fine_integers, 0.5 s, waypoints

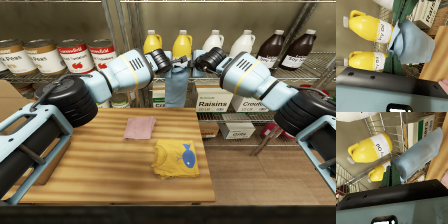R 757 -111 1139, 83 26 -49, -51 0 -86, 3. L 755 -14 1136, 84 -23 -49, -50 1 -86, 2. Base. Head 0 44. Camera 106 0 1439, 72 0 -69, 0 -100 0
75669,-11081,113944,-16347,14044,-6607,315,75461,-1380,113564,-15164,17470,-11213,241,0,0,0,14,7676

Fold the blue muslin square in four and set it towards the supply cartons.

73429,-11155,110163,-16606,14447,-6242,0,73222,-1301,109818,-15529,17755,-10966,0,-5,20,0,14,7666
